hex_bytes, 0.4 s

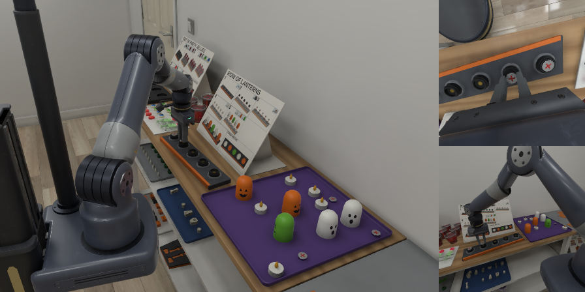R -128 678 1287, 0 100 0, -52 0 85, 23. Base. Camera 738, 1 48 87, 100 -2 0

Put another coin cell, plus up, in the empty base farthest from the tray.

804805849800800800D8B800800800
